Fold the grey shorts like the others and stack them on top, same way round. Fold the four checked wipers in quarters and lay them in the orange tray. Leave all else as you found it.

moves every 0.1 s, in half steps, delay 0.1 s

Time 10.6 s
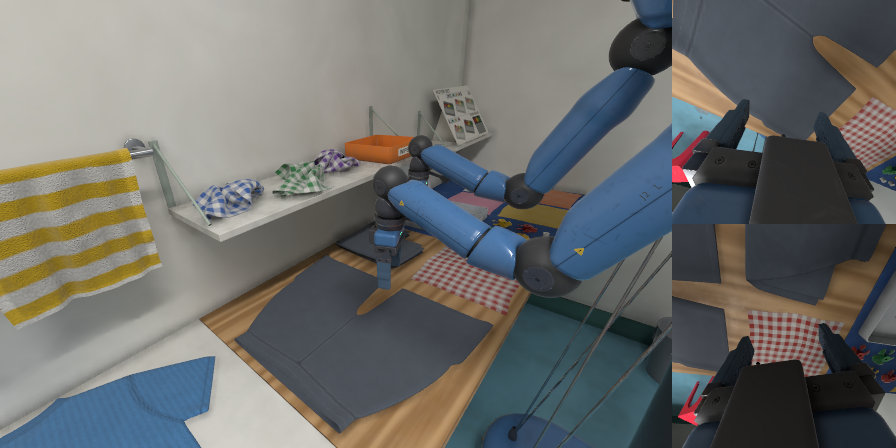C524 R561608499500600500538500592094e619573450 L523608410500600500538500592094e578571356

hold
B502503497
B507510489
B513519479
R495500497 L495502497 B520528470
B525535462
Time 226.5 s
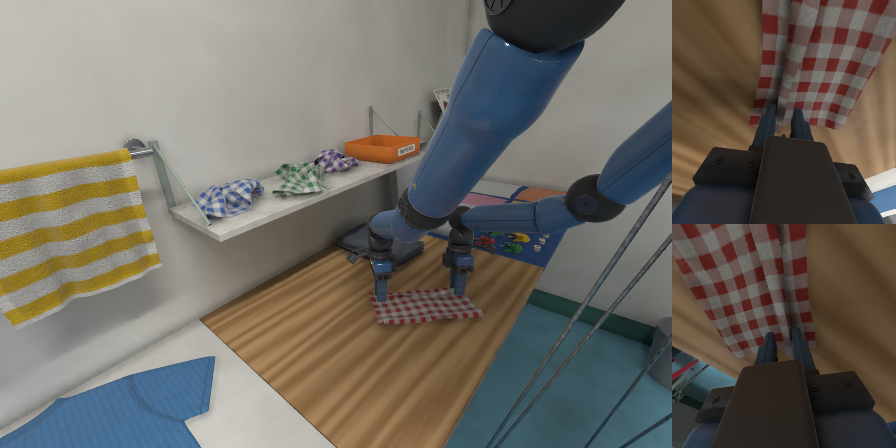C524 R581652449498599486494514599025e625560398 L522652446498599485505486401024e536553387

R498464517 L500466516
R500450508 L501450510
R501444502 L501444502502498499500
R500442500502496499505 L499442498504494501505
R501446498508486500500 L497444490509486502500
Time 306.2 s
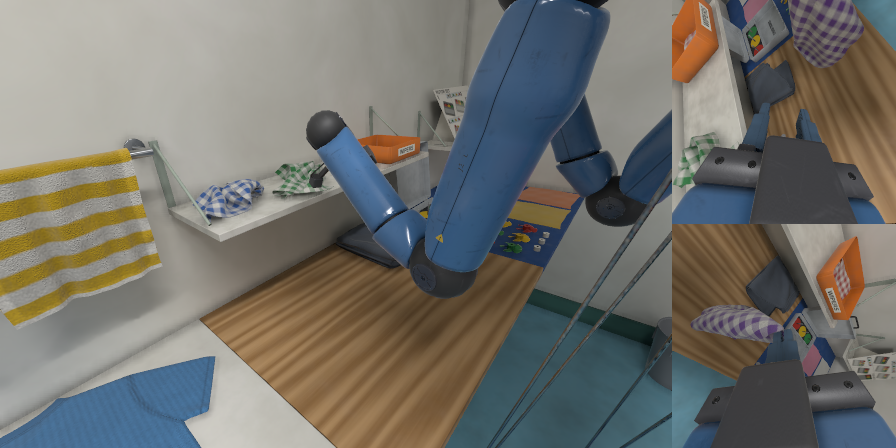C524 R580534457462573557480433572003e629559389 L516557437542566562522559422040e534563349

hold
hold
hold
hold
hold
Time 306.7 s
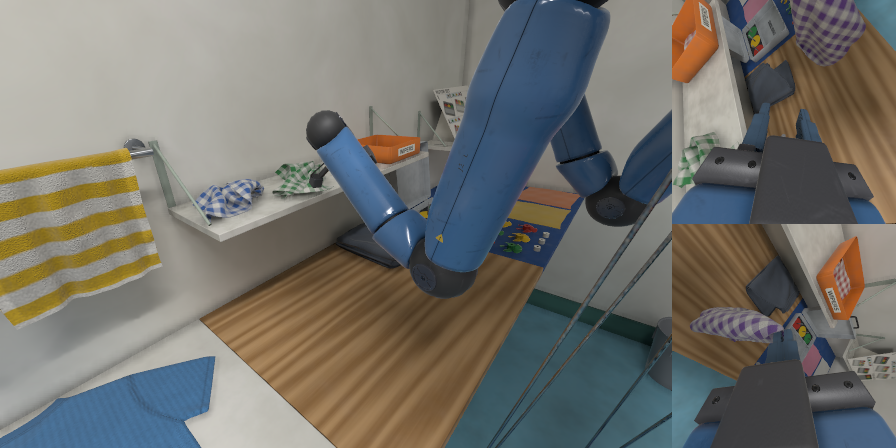C524 R580534457462573557480433572003e629559389 L516557437542566562522559422040e534563349

hold
hold
hold
hold
hold
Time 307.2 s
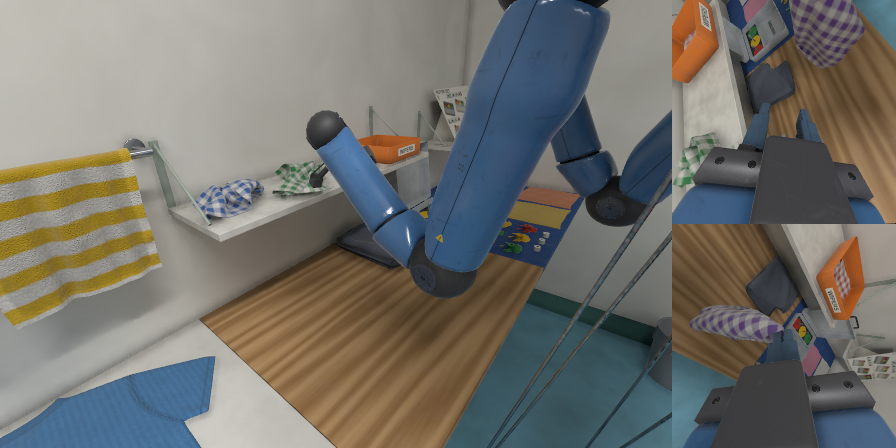C524 R580534457462573557480433572003e629559389 L516557437542566562522559422040e534563349

hold
hold
hold
hold
hold
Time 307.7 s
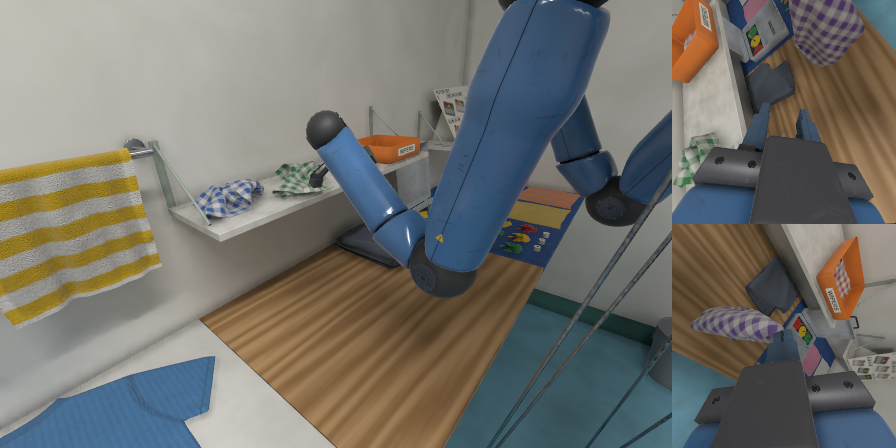C524 R580534457462573557480433572003e629559389 L516557437542566562522559422040e534563349

hold
hold
hold
hold
hold
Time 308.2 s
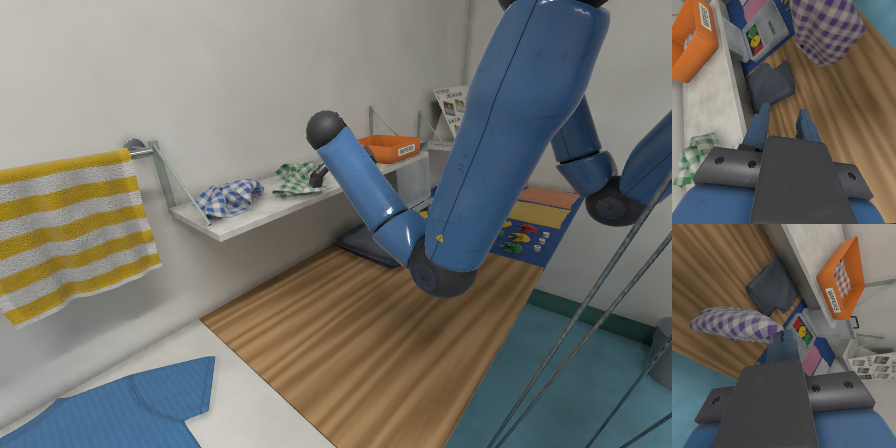C524 R580534457462573557480433572003e629559389 L516557437542566562522559422040e534563349

hold
hold
hold
R500500500499502502500
R500500500497506503500 L502502499499498498500
R500500500495510505500 L501506498499498496500
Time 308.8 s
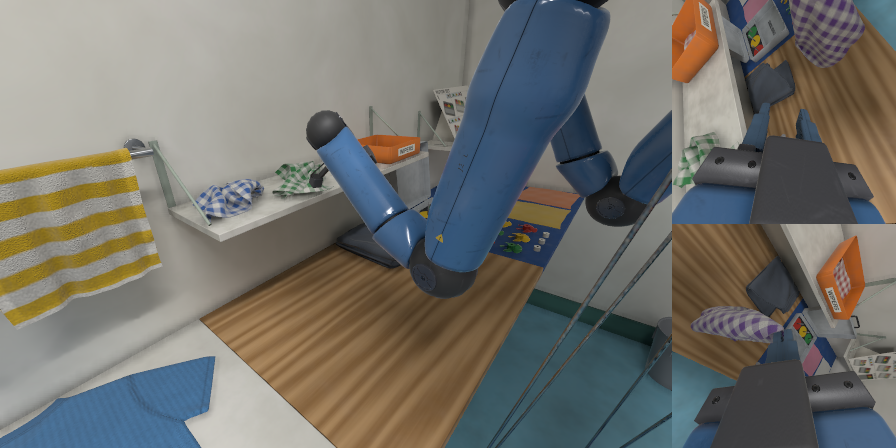C524 R580534457462573557482434572003e629559389 L516558437542566562522559422040e534563349

R498502501492514510500 L503510497500498494500
R499504502489520513500 L503512497499496490500
R499504502488524516500 L505514497497496490500
R499502502486526518500 L505516497499496490500
R499502502486526518500 L505518497499494488500
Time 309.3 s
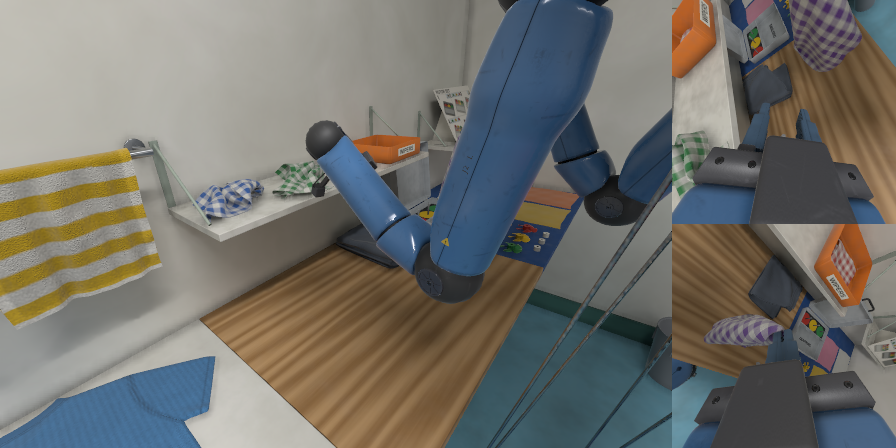C524 R579535458464574557503440580003e628558390 L517561436545563563529556422040e535564347

R497504503486526518500 L507518496499494488500
R496504501486528516500 L507518496499494488500
R496504501486528516500 L507518496499496488500
R497502503486526518500 L507520494499496490500
R499502502486526518500 L507522494497494490500
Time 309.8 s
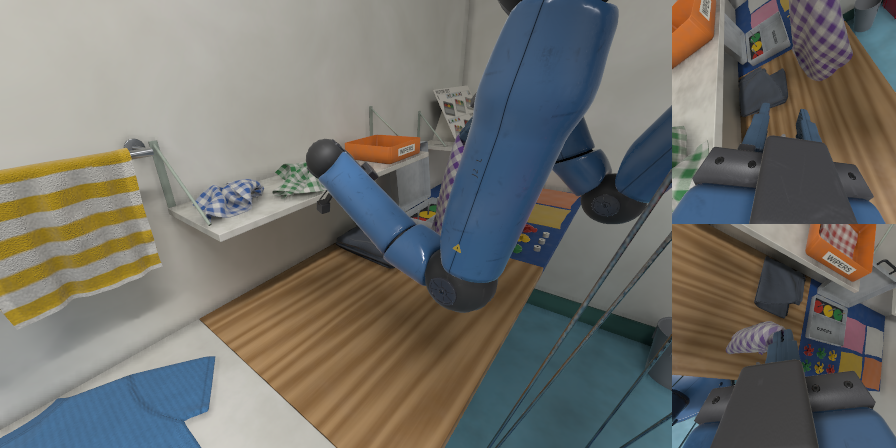C524 R578537459466576556534454582003e627558391 L519566435549558564539551424040e538565343

R499504502486526518500 L509520495497494488500
R497504503486526518500 L509518495499496488500
R497504503486526518500 L509520495499496490500
R497502503486528518500 L509522495499494490500
R497502503486528516500 L509522494499494488500
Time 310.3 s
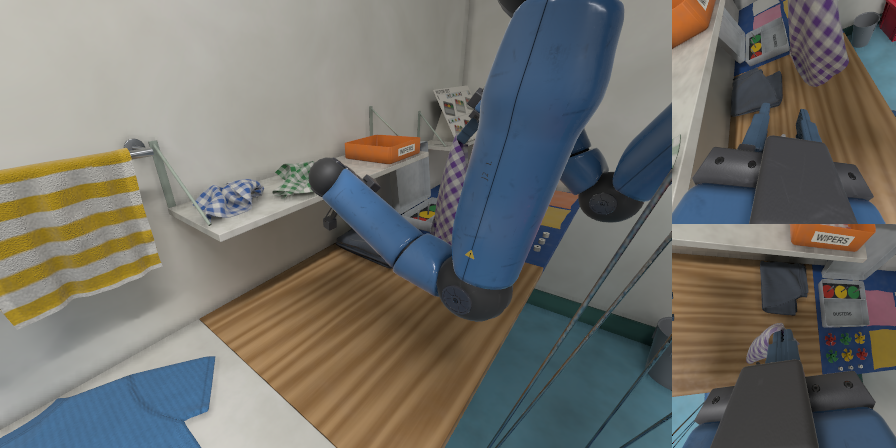C524 R578538460467577554563476573003e626557392 L522573434552554566549545425040e542566338

R497504503486528516500 L509522494499496488500
R497504503488528516500 L511524495497496488500
R497502505488528516500 L513526494497494488500
R497502505486528516500 L515526494499494490500
R497504505486528516500 L515526494499494490500
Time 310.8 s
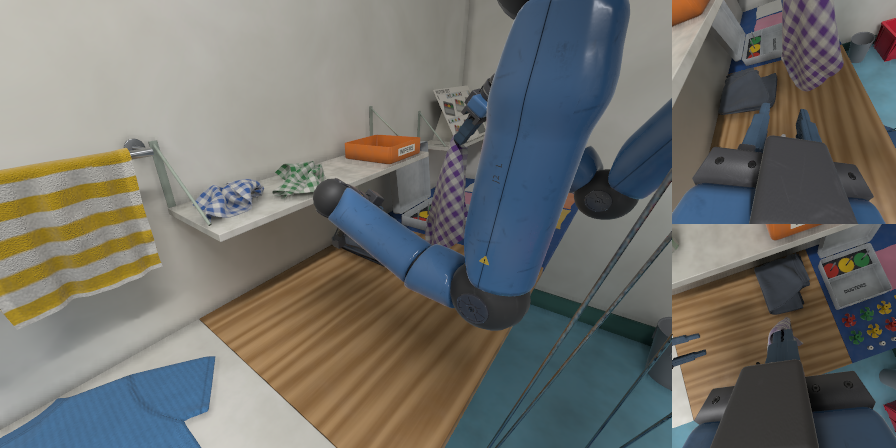C524 R577539461469579552582494557003e625556393 L525579432555549568557538427040e545566335

R497504503488528516500 L515526494499496488500
R497502503488528516500 L515526496499496488500
R495502503488528516500 L515526496499494488500
R495504505488530516500 L515526496499494490500
R497504503488530516500 L515526496497496490500
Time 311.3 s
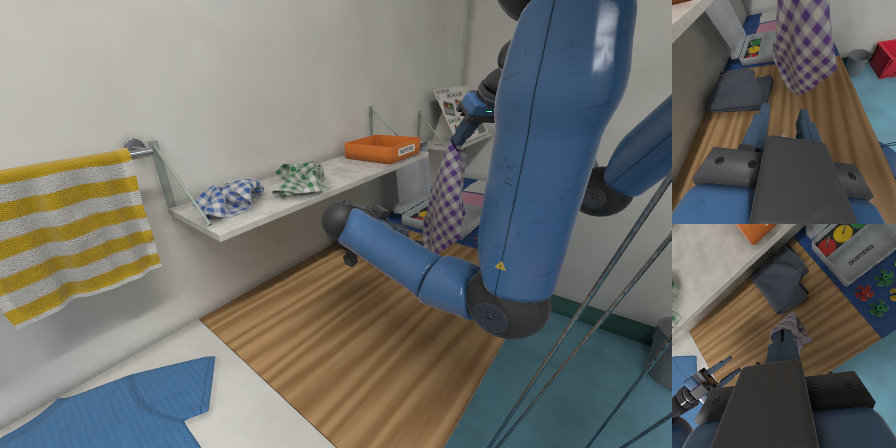C524 R575540462471581550594514532003e624555395 L529587431556543570564531430040e549566331

R497502503488528516500 L517524495497496488500
R497502503488528516500 L515522496499494488500
R499502502488528518500 L516520498499494490500
R498502501488528518500 L516518498499496490500
R498502501488528518500 L516518498499496488500
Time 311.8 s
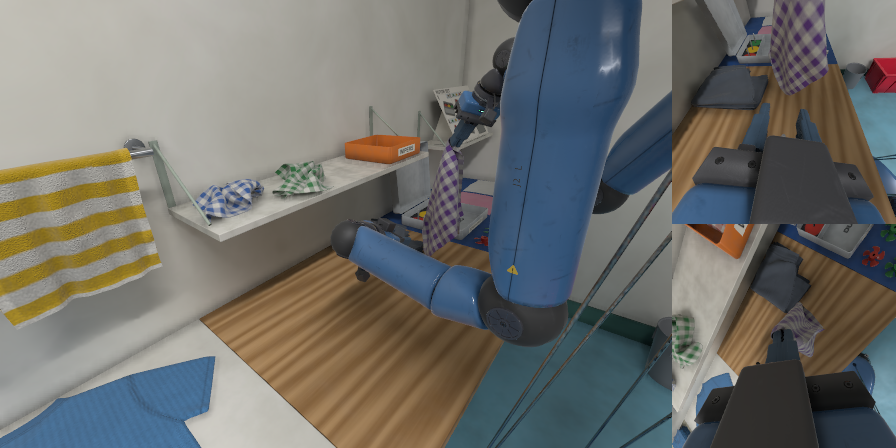C524 R575541463472583548595531502003e623554396 L533593430557539572570522432040e552566327

R498502501490528517500 L515518500499494488500
R499502502490530517500 L516518500497494490500
R496502501490530517500 L516516500497496490500
R496500501492528517500 L517516502499496490500
R498502501492528517500 L518516504499494490500
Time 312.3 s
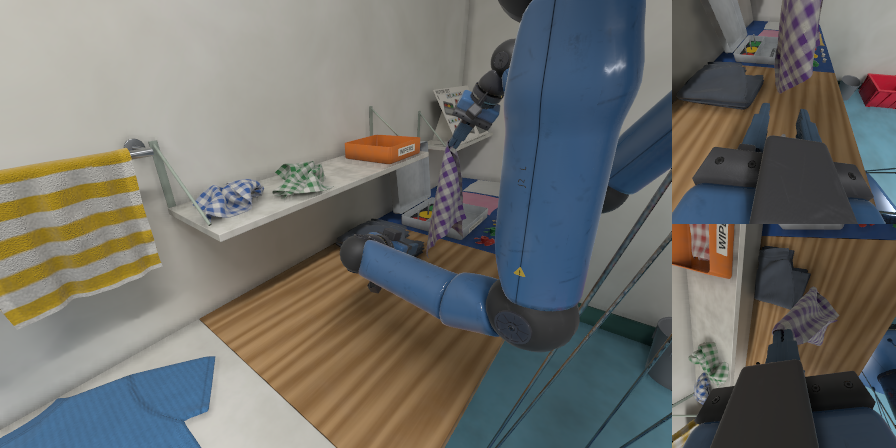C524 R574541463472583548585545472003e623554396 L538598430558534574575514436040e553566325

R498502501490530517500 L518516504499494488500
R498500501490530517500 L518514504499496488500
R498500501490528517500 L518514504497496490500
R500502500490526515500 L518512504497496490500
R500502500493522512500 L516510504500496492500
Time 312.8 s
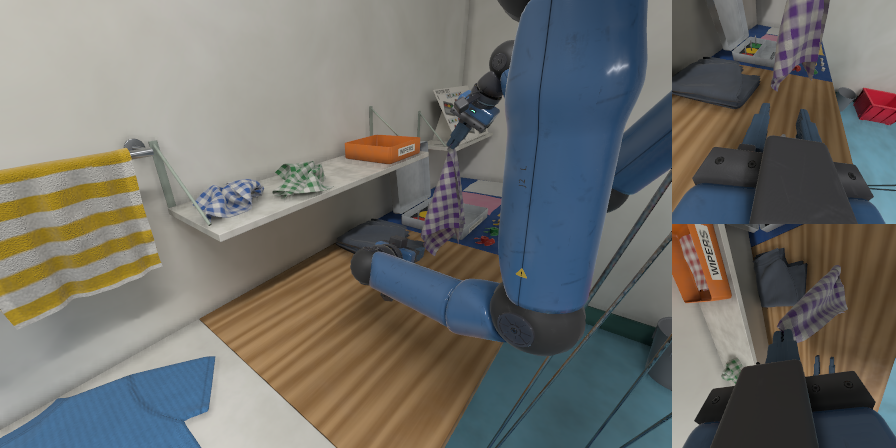C524 R573542464472583548565553446003e623554396 L543602432557529577579504439040e554566323

R500500500494518510500 L511506503500496494500
R500500500496512507500 L509504502498498494500
R500498500497508505500 L506502500
hold
hold
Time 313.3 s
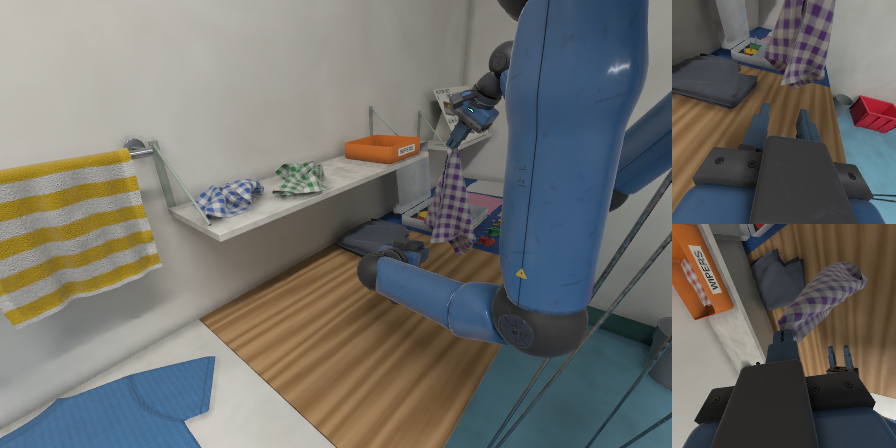C524 R573542464472583548553555436003e623554396 L545604432557526578581500441040e554566323

hold
hold
hold
hold
L500500500
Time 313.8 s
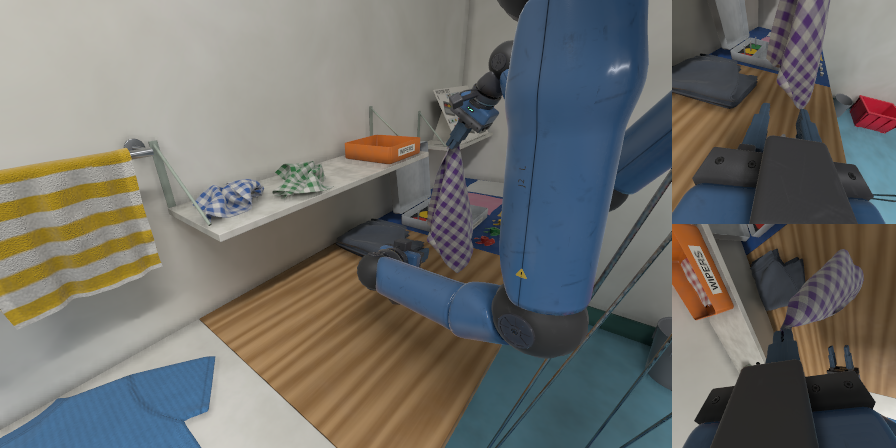C524 R573542464472583548553555436003e623554396 L545604432557526578581500441040e554566323

hold
hold
hold
hold
hold
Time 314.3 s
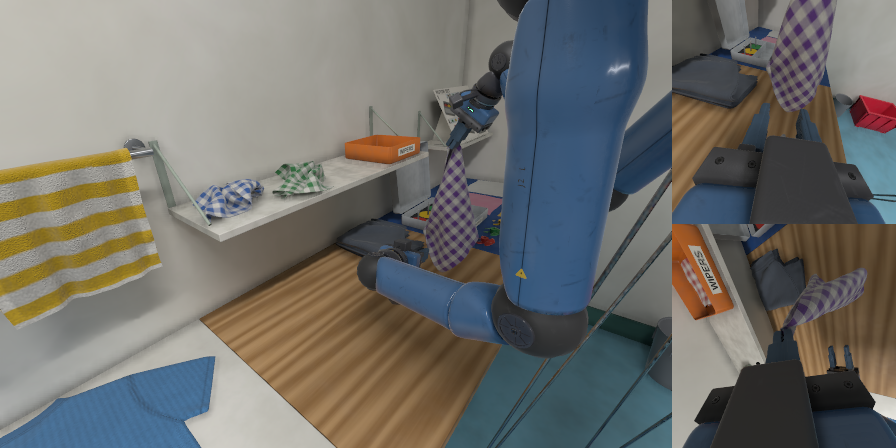C524 R573542464472583548553555436003e623554396 L545604432557526578581500441040e554566323

hold
hold
hold
hold
hold
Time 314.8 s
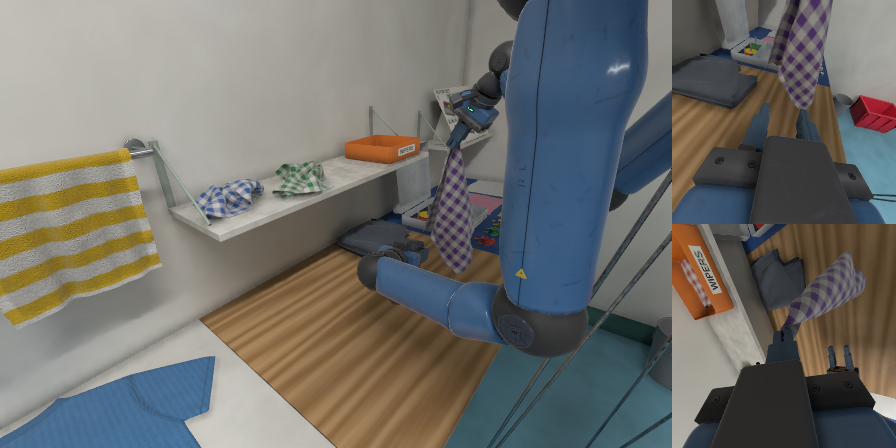C524 R573542464472583548553555436003e623554396 L545604432557526578581500441040e554566323

hold
hold
hold
hold
hold
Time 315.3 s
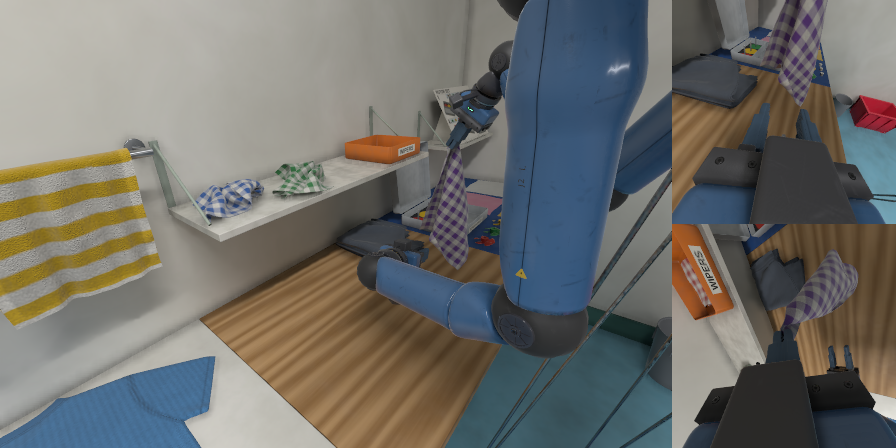C524 R573542464472583548553555436003e623554396 L545604432557526578581500441040e554566323

hold
hold
hold
hold
hold
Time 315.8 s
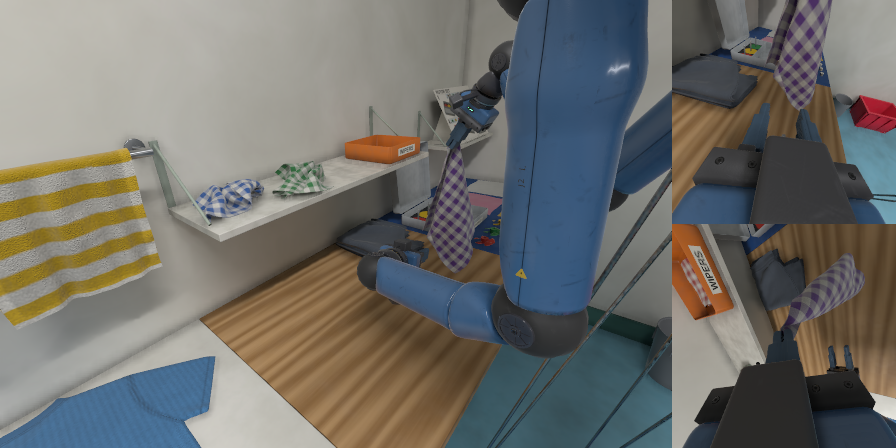C524 R573542464472583548553555436003e623554396 L545604432557526578581500441040e554566323

hold
hold
hold
hold
hold
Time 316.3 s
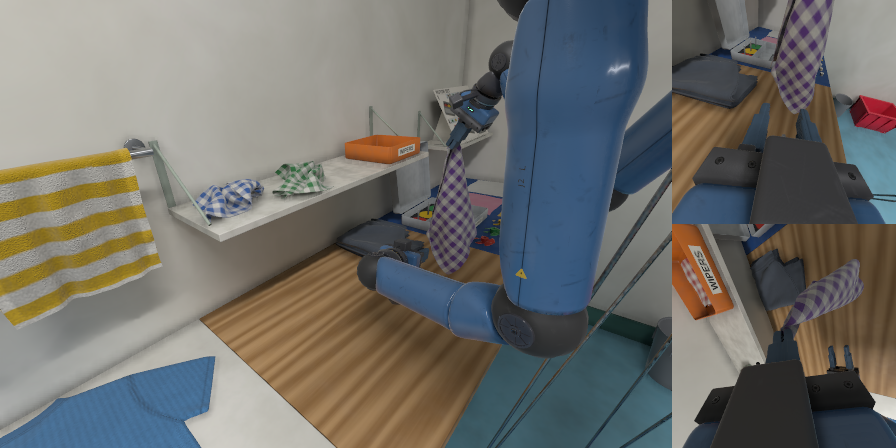C524 R573542464472583548553555436003e623554396 L545604432557526578581500441040e554566323

hold
hold
hold
hold
hold
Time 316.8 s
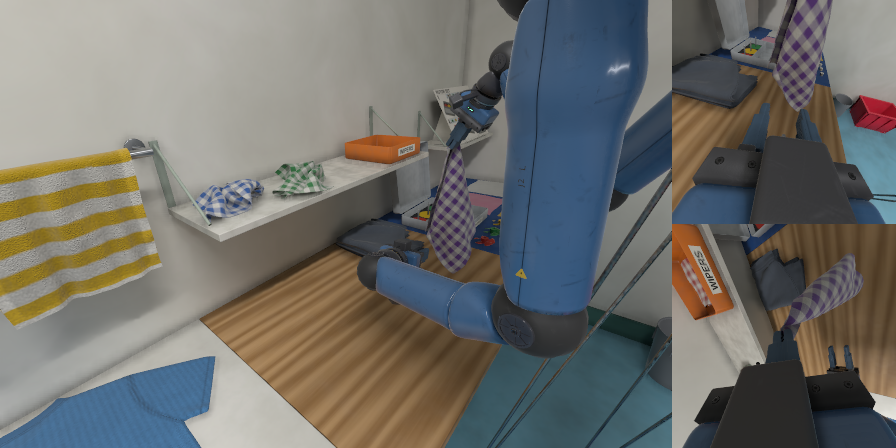C524 R573542464472583548553555436003e623554396 L545604432557526578581500441040e554566323

hold
hold
hold
hold
hold
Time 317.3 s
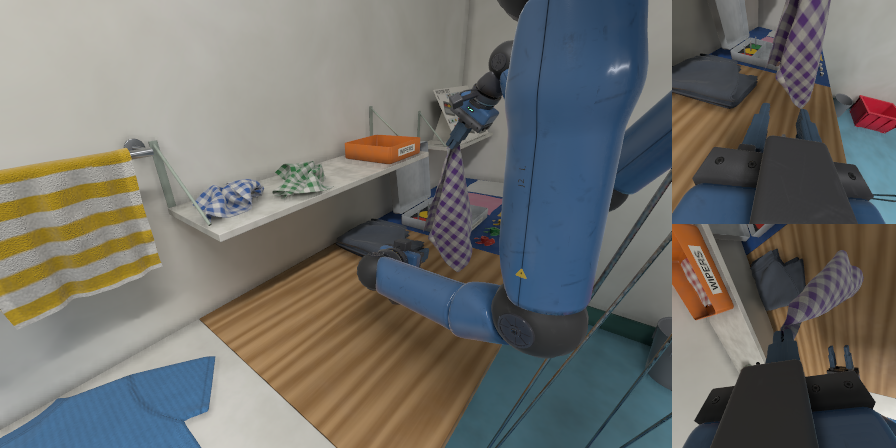C524 R573542464472583548553555436003e623554396 L545604432557526578581500441040e554566323

hold
hold
hold
hold
hold
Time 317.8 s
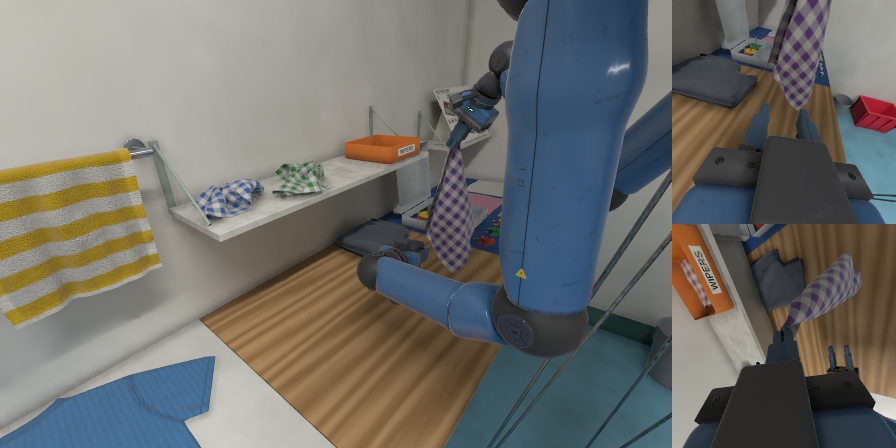C524 R573542464472583548553555436003e623554396 L545604432557526578581500441040e554566323

hold
hold
hold
hold
hold
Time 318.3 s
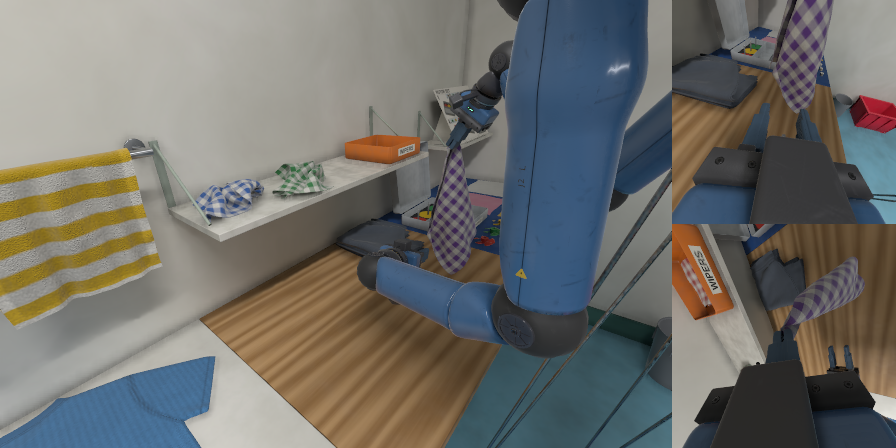C524 R573542464472583548553555436003e623554396 L545604432557526578581500441040e554566323

hold
hold
hold
hold
hold
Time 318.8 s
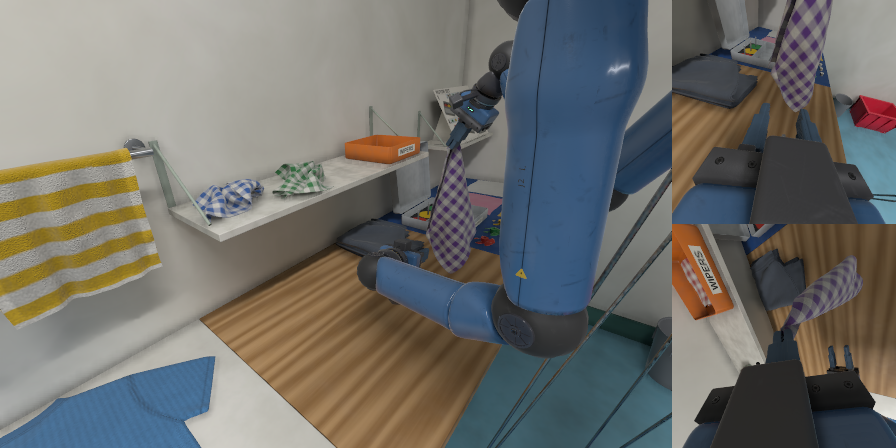C524 R573542464472583548553555436003e623554396 L545604432557526578581500441040e554566323

hold
hold
hold
hold
hold
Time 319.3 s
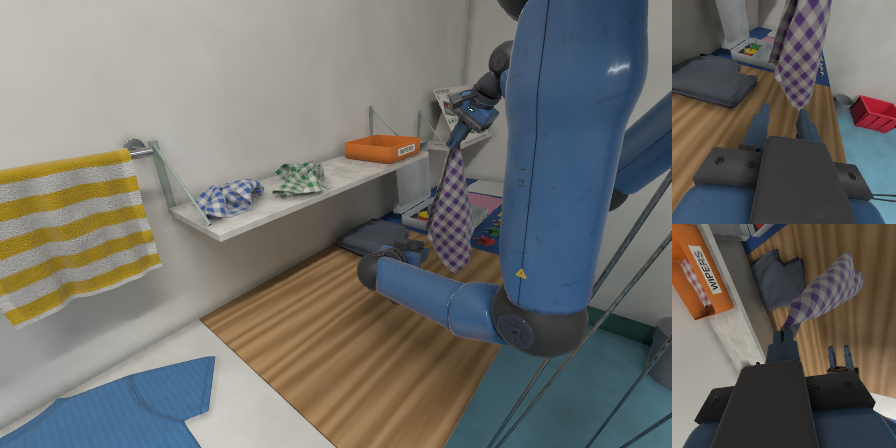C524 R573542464472583548553555436003e623554396 L545604432557526578581500441040e554566323

hold
hold
hold
hold
hold
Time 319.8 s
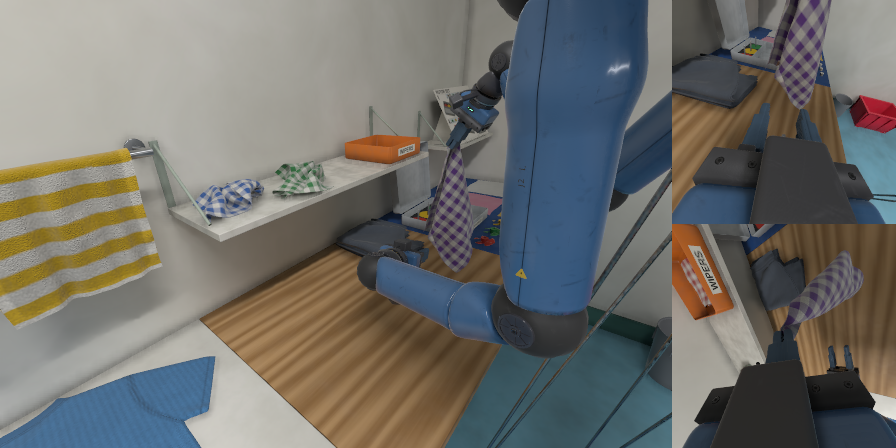C524 R573542464472583548553555436003e623554396 L545604432557526578581500441040e554566323

hold
hold
hold
hold
hold
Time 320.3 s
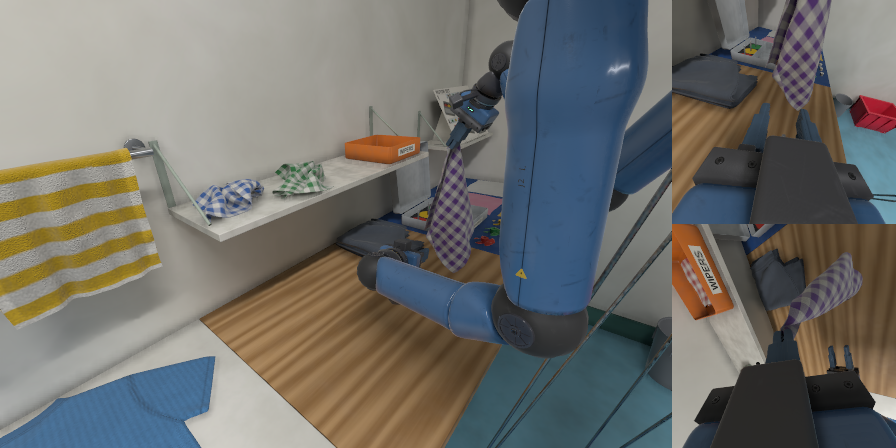C524 R573542464472583548553555436003e623554396 L545604432557526578581500441040e554566323

hold
hold
hold
hold
hold
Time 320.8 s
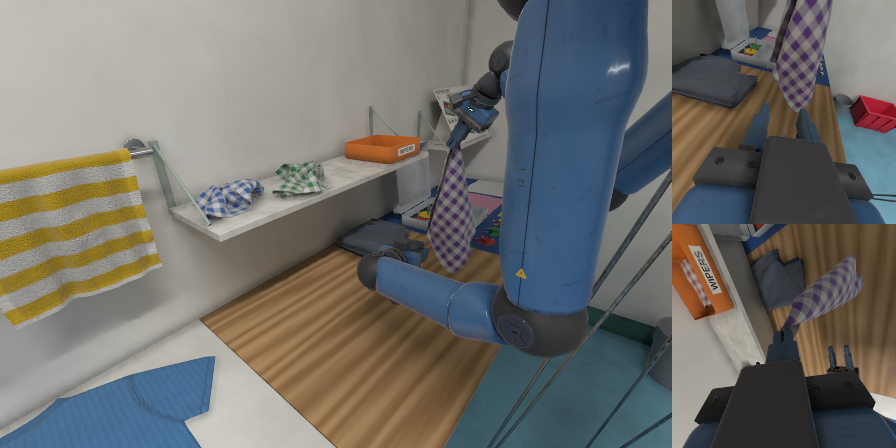C524 R573542464472583548553555436003e623554396 L545604432557526578581500441040e554566323

hold
hold
hold
hold
hold
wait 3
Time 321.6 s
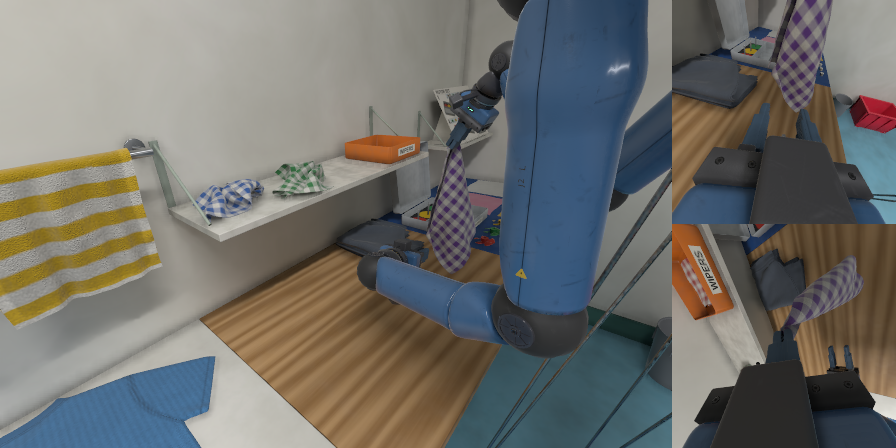C524 R573542464472583548553555436003e623554396 L545604432557526578581500441040e554566323

hold
hold
hold
hold
hold
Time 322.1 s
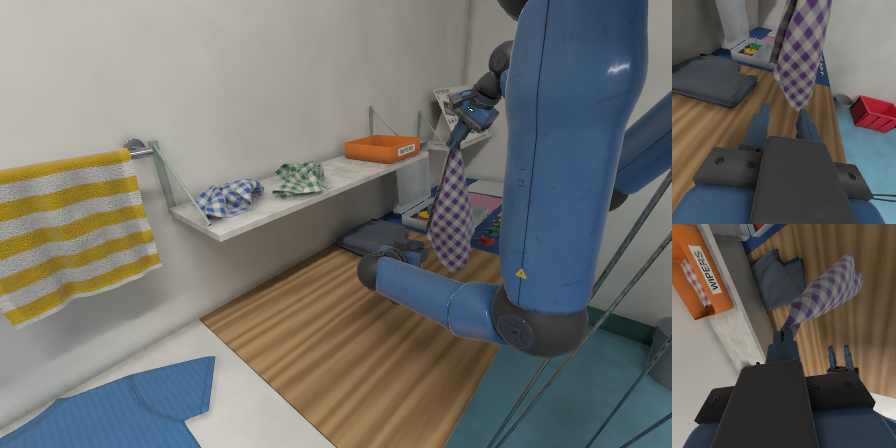C524 R573542464472583548553555436003e623554396 L545604432557526578581500441040e554566323

hold
hold
hold
hold
hold
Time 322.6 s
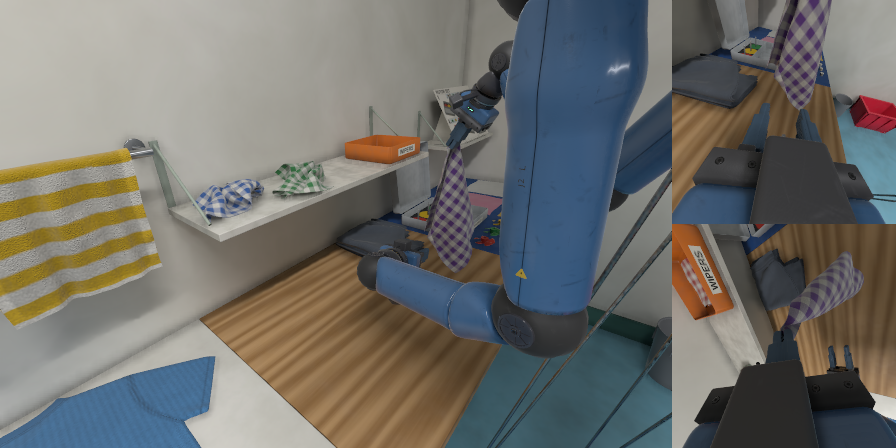C524 R573542464472583548553555436003e623554396 L545604432557526578581500441040e554566323

hold
hold
hold
hold
hold
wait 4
